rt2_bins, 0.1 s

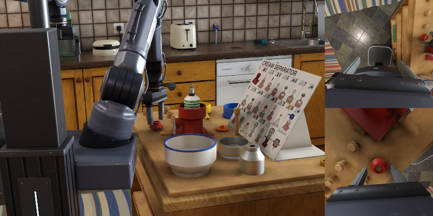R 455 -284 841, 0 0 -100, -85 53 0, 69. L 374 50 1107, 0 0 -100, 0 -100 0, 110. Base. Camera -1197 -342 1328, 97 2 -26, 1 -100 -4

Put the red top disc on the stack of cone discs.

0 128 128 123 128 128 128 95 128 128 128 128 128 128 0 128 128 128
